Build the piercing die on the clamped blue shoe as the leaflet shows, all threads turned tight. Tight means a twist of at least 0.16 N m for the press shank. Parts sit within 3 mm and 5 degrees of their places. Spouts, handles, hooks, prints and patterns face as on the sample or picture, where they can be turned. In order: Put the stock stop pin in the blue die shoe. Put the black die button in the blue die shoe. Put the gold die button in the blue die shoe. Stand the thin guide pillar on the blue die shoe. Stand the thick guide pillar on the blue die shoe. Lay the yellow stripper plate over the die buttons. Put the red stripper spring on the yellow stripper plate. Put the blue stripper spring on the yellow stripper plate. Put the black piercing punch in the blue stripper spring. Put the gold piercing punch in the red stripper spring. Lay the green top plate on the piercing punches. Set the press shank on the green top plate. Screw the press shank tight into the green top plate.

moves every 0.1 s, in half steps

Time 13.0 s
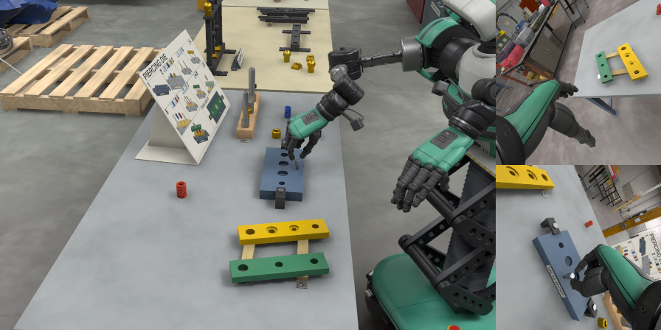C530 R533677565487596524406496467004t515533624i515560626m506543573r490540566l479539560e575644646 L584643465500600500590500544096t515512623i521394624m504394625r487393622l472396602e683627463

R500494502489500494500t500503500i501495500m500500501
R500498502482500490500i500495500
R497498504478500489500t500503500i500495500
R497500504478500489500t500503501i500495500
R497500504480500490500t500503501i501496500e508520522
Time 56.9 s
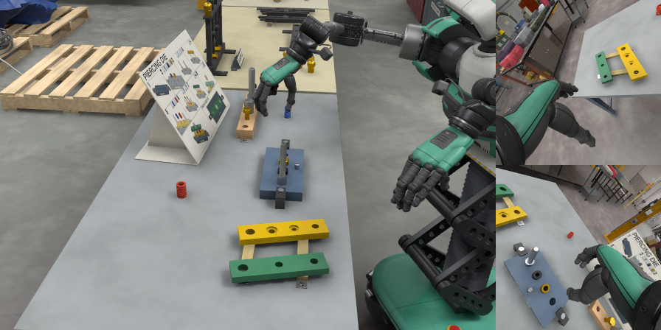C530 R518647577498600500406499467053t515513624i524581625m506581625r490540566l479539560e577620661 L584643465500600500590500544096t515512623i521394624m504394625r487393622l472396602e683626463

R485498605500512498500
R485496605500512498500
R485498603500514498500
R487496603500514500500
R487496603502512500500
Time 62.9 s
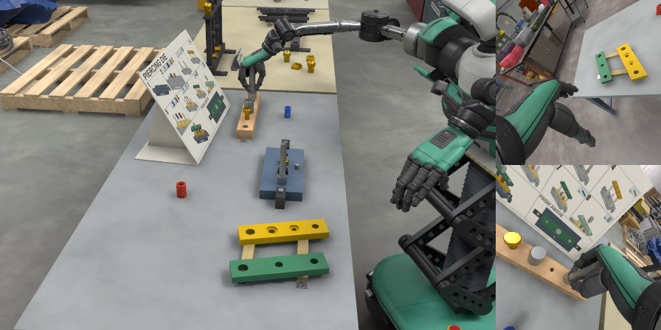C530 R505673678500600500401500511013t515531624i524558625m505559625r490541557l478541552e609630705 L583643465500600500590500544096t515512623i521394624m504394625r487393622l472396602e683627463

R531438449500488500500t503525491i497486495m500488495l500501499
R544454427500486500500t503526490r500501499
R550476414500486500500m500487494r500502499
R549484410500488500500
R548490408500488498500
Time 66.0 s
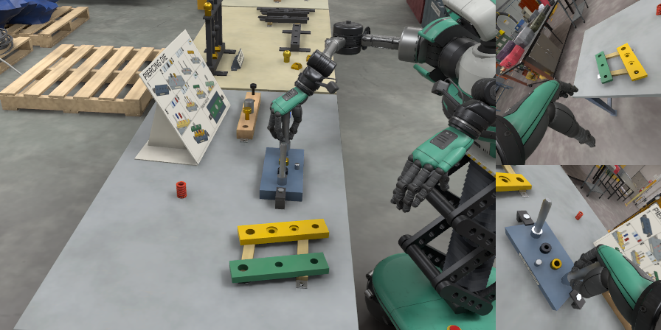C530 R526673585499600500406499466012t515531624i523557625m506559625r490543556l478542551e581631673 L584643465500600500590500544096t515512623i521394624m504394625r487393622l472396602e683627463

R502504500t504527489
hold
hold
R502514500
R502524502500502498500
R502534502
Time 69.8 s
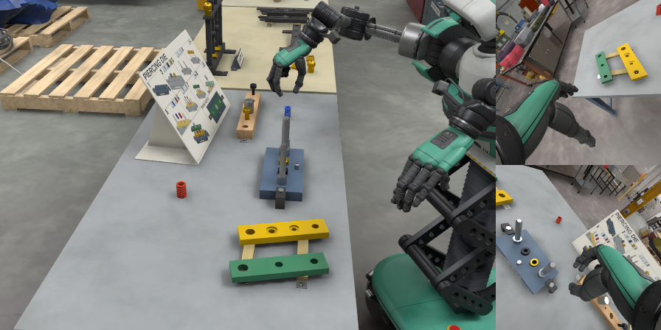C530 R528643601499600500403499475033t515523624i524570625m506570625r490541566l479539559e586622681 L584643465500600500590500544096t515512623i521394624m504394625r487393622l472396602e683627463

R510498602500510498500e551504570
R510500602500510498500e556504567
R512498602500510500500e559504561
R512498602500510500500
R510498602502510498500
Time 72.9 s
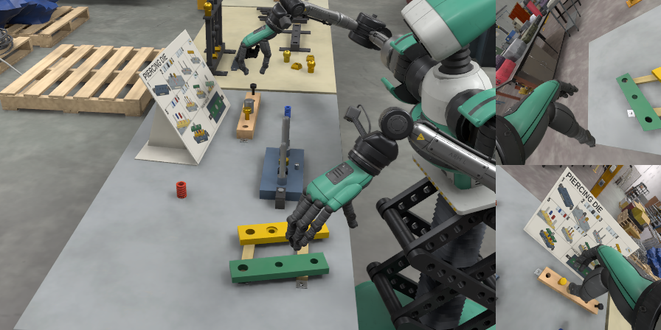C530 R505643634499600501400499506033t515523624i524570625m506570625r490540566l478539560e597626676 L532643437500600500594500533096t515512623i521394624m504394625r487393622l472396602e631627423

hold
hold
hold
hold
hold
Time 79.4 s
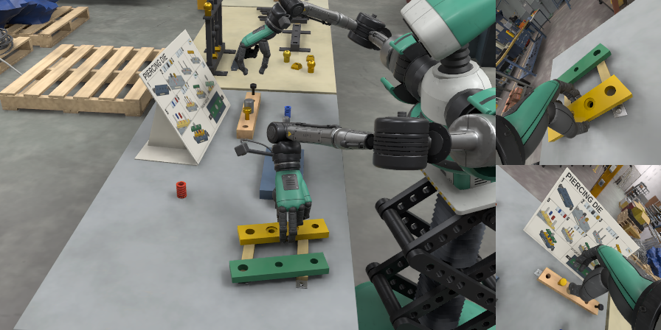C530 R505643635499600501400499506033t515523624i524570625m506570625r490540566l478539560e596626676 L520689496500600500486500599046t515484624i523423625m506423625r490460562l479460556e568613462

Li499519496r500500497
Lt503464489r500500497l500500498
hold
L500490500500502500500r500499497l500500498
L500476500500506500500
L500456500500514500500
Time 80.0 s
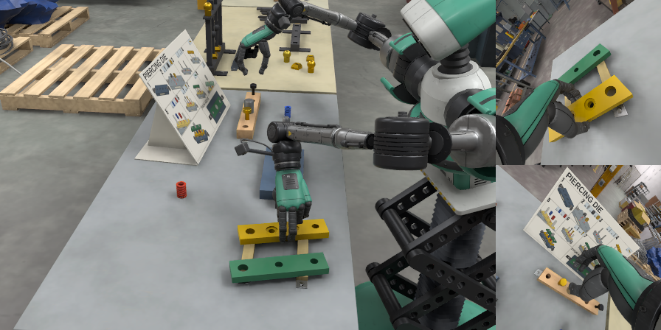C530 R504643634499600501400499506033t515523624i524570625m506570625r490540566l478539560e596626676 L520688496500600500488500599046t515484625i524423625m506423626r490459558l479460552e568613461

L501436504500524500500r500499499l500499499
L503428507500532502500
L502420509500534502500e525456487
L502422511500536500500m500518494r499499499l500499499
L503430515500536500500
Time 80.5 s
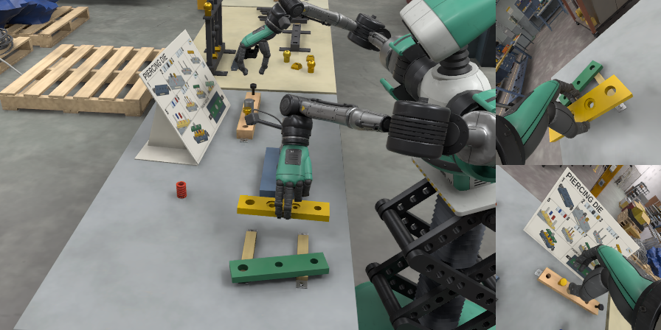C530 R505643634499600501400499506033t515523624i524570625m506570625r490540566l478539560e596627676 L520671498500600500516500599046t515484625i524423625m506423626r490458557l478459551e574604458

L502436521500536500500
L503440525500536500500
L504446529500536500500
L505450534500536500500e512476502
L504454540500536500500e509478504
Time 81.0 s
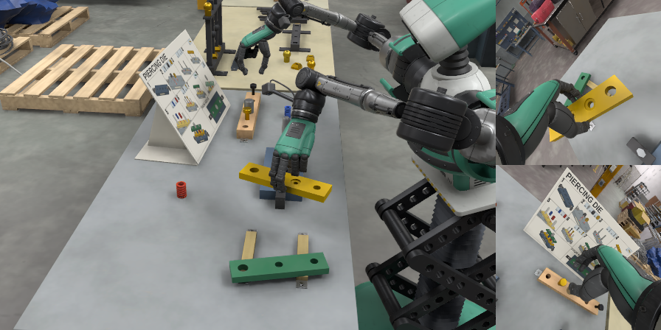C530 R505643634499600501400499506033t515523624i524570625m506570625r490540566l478539560e596626676 L521658505500600500547500588046t515484625i524423625m507423626r490458556l478458551e578598456

L505456546500536502500e504482509
L506466552500536500500e502484513
L504470560502536500500e497488516
L505472564502536500500e493488523
L507474567500536500500e491490523
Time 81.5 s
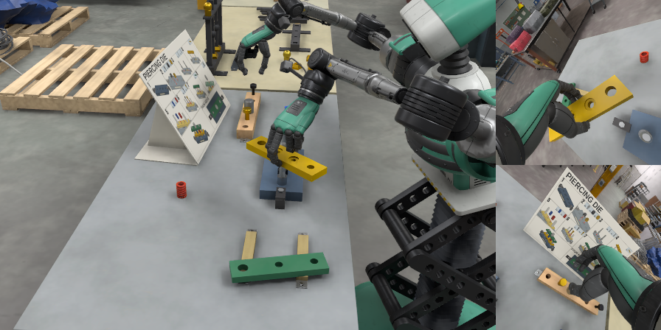C530 R504643634499600501400499506033t515523624i524570625m506570625r490540566l478539560e596626676 L521651519500600500574500567046t515484625i524423625m507423626r490458556l478458551e577594460

L506474569500536500500e491490525
L506476569502536500500e491492525
L505474566502536500500e491494523
L505474566500536500500e491494523
L507476567500536500500e491494525
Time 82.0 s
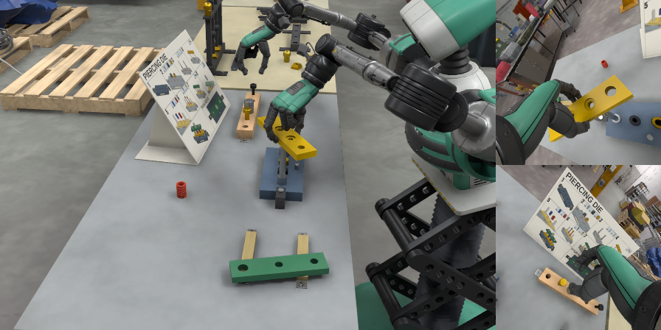C530 R505643634499600501400499506033t515523624i524570625m506570625r490540566l478539560e596626676 L522647535500600500591500542046t515484625i524423625m507423626r490458556l478458551e574593467

L507476567502536500500e491496525
L507476565502536500500e491498523
L506480562502536500500e491500523
L506484560502536500500e490504520
L505488556502536502500e488508520
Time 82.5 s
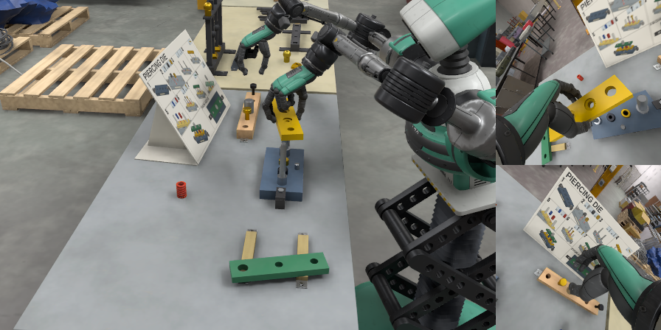C530 R505643635499600501400499506033t515523624i524570625m506570625r490540566l478539560e596626676 L523643555501600500600499506046t515484625i524423625m507423626r490458556l478458551e571593474

L506502550502532502500e490506518
L505520544500522500500
L504530531500512500500
L503528515
L504516503
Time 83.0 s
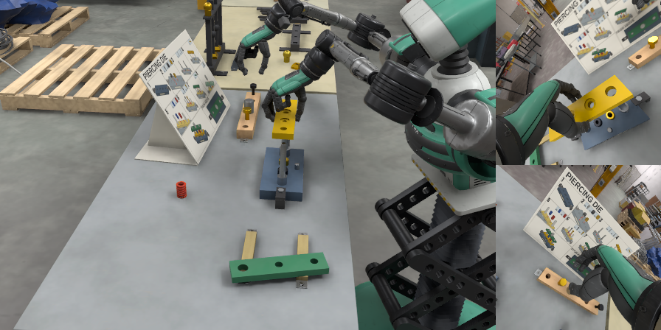C530 R504643635499600501400499506033t515523624i524570625m506570625r490540566l478539560e596626676 L524650565500600500599500488046t515484625i524423625m507423626r490458556l478458551e568596478

hold
L502492498
hold
hold
hold
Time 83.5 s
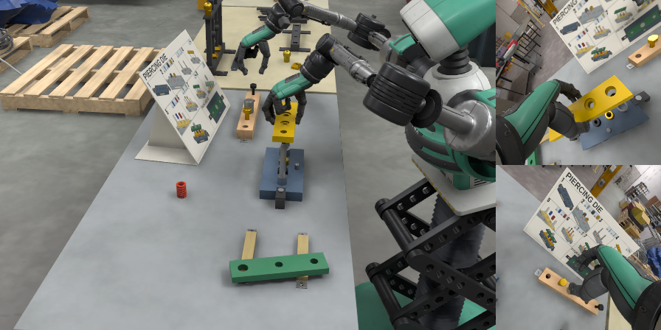C530 R505643635499600501400499506033t515523624i524570625m506570625r490540566l478539560e596626676 L524651565500600500599500489046t515484625i524423625m507423626r490458556l478458551e568597478

hold
hold
L504488499
hold
hold
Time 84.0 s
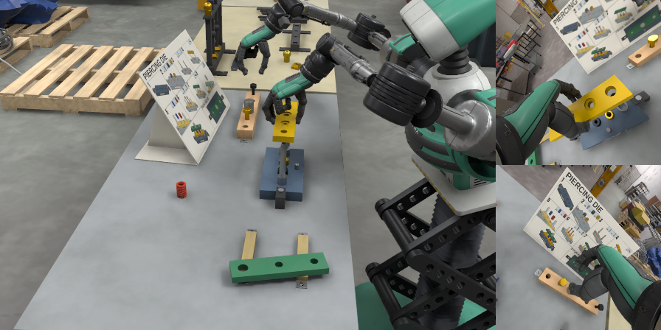C530 R505643635499600501400499506033t515523624i524570625m506570625r490540566l478539560e596626676 L524651565500600500599500489046t515484625i524423625m507423626r490458556l478458551e568597478

hold
L502500498500498500500
L502508500498496502500
L502516500
L502516500
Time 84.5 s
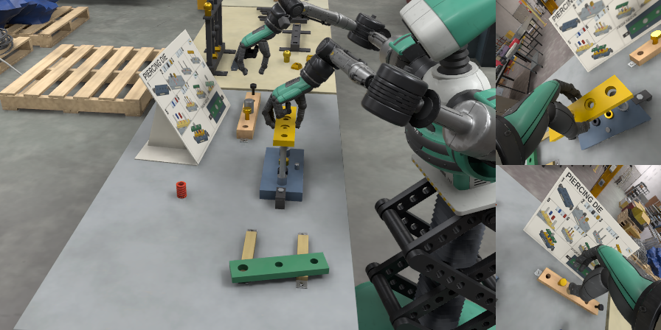C530 R505643635499600501400499506033t515523624i524570625m506570625r490540566l478539560e596626676 L524655564499600499600501490046t515484625i524423625m507423626r490458556l478458551e567597479

L502520498
L502522498
L502534500e495508503
L502542500e493514507
L502548500e491518504
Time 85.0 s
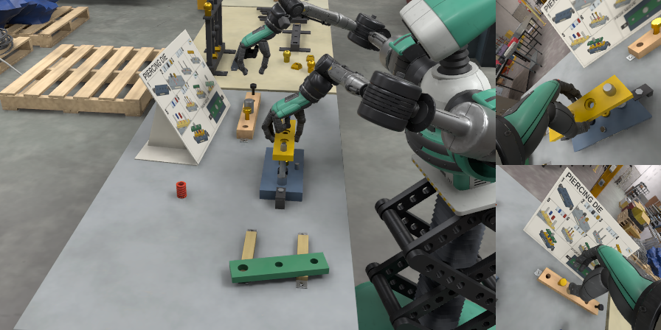C530 R505643635499600501400499506033t515523624i524570625m506570625r490540566l478539560e596626676 L524664564499600499600501490046t515484625i524423625m507423626r490458556l478458551e565601480

L502548500e491518502
L502548498e491520504
L502546498e491520506
L502536500e493518503
L500522500e496512501
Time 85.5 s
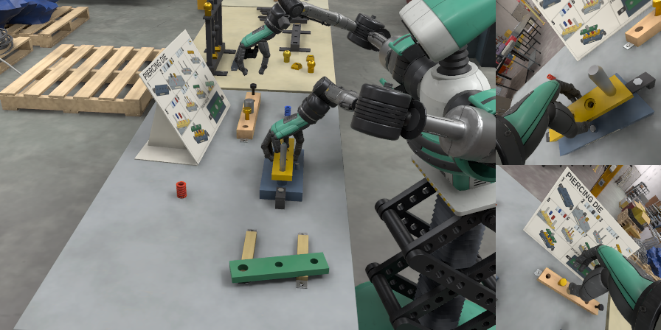C530 R504643635499600501400499506033t515523624i524570625m506570625r490540566l478539560e596627676 L524680564499600499600500490046t515484625i524424625m507423626r490458556l478458551e563607481

L502508500e498506502
Le500500502
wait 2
Lt502472494i498514498m499514496r500499500
L502496498t501490499i499505500m500505499r500499500
Lt500501500i500499500m500499500r500501500
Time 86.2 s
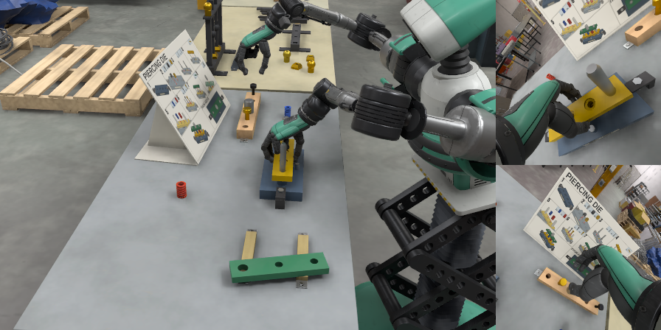C530 R505643635499600501400499506033t515523624i524570625m506570625r490540566l478539560e596626676 L524680564499600499600501490047t515485625i524423626m506423626r490457556l478458551e562607481

L502496500t500501500r500501500
L502496500t500502500i500498500m500499500
Lt500502500i500498500m500498500
Lt500506500i500495500m500495500r500500501l500501501
R500500498t500497500i500503500m500503500 L500496500t500509499i500490499m500489499r500502503
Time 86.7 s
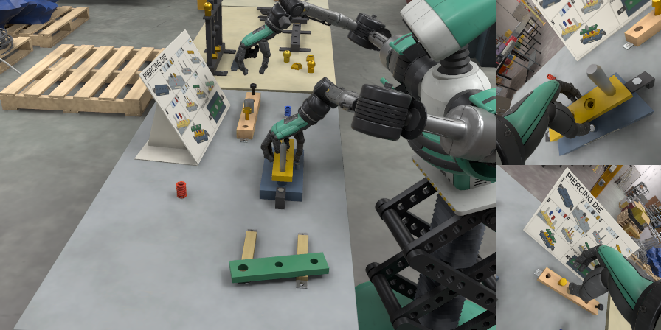C530 R505643635499600501400499506033t515523624i524570625m506570625r490540566l478539560e596626676 L524679564499600499600501490054t515489625i524419626m506419626r490458556l478458551e563607481

R493504484t500496500i500504500m500504500 L500480498t500506500i500492500m500492500r500501506l501502505
R483510466500498500500 L500458498i500497500m500497500r500501504l501501503
R469518441500494500500 L499430494500496500500r500500503l501501506e514468491
R459524422500494500500 L501410486500492500500t500499500r500500502e521456488
R455528411500492500500 L503402466500490500500r500500502l500501504e526458471
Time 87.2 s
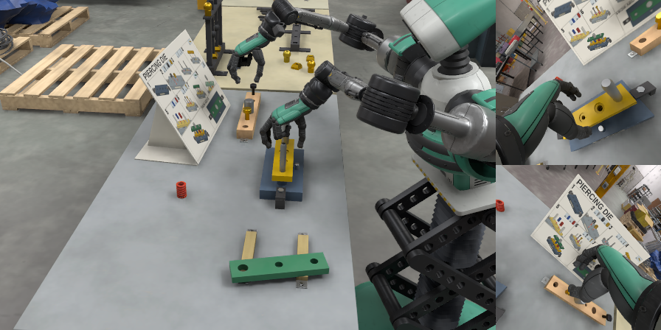C530 R499646623500600500400500503040t515519624i524574625m506574625r490540566l478539560e586626672 L524666563499600499600501493067t515495625i524413625m506413626r490460562l479460557e565601479

R454528407500492500500 L505410446500490500500r500500502l500500502e532464452
R452530404500492500500 L504432421500488500500r500500502e536476434
R452530404500494502500 L506454403500488500500r500500502e541490421
R452528406500494502500 L506472393500490498500r500500502e547500412
R454530407500492500500 L506488389500492498500e553508413
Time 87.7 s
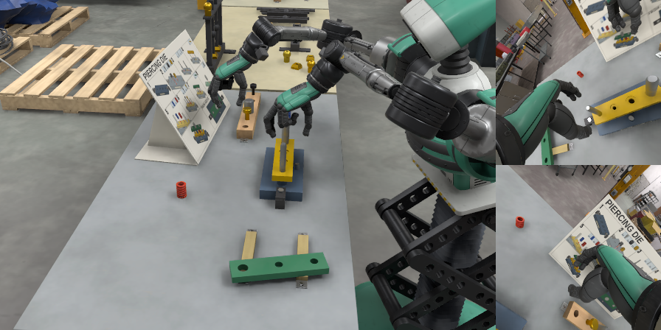C530 R486655598500600501400500496040t515519624i524574625m506574625r490540566l478539560e567627660 L525650542499600500600501503066t515494625i524413625m506413626r490460565l478461559e576596461

R452526406500492502500 L505490389500490500500
R452530406500492502500 L506492391498490500500
R451528408500492502500 L506492391498490500500
R451530408500494502500 L506492389498490500500
R452530406500494502500 L506492389500490498500e574528436
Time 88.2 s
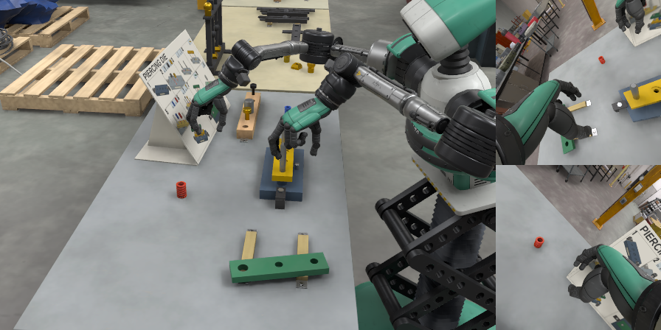C530 R472663573500600501401500489040t515519624i524574625m506574625r490540566l478539560e551629640 L527648512499600500599501512066t515494625i524413625m506413626r490460566l478461559e592603439

R452528406500492502500 L506492389500492498500e575532444
R451528408498492502500 L508490389498492500500e573536452
R453532411498494502500 L508492389498490500500e572536460
R456540417500494502500 L506492391500490500500
R462542429500494502500 L504490391500490500500
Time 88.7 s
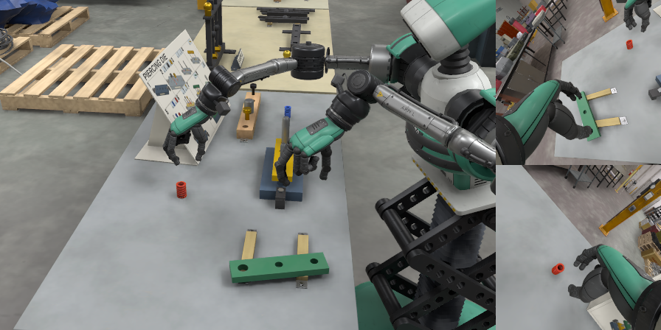C530 R460672549501600500401501483040t515519624i524574625m506574625r490540566l478539560e543631614 L529646483500600500598500520066t515494625i524413625m506413626r490460566l478461559e612612427

R476538456500496502500 L506490389498490500500
R489530483 L508490389498490500500
R496518499 L508490391500490500500
L508490393500492500500
L507492397498492500500
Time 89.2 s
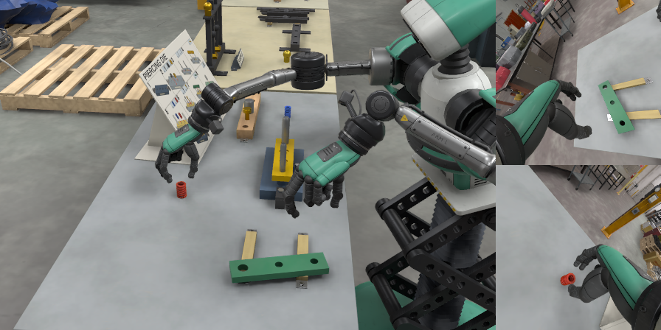C530 R456679543500600500402500481040t515519624i524574625m506574625r490540566l478539560e542634606 L531643453500600501596500528066t515494625i524413625m506413626r490460566l478461559e627622423

L505494405498492500500
L504494429500494500500
L503496456500496500500
L500496482
L499498496
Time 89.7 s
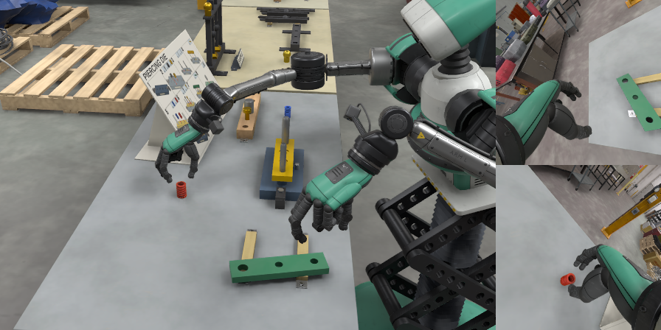C530 R456679543500600500402500481040t515519624i524574625m506574625r490540566l478539560e542634606 L532642436500600500594500533066t515494625i524413625m506413626r490460566l478461559e631625422

hold
L502500500
R500500502t500502500i500497500m500498500
R502516502t500505500i500495500m500495500
R503534505i500495500
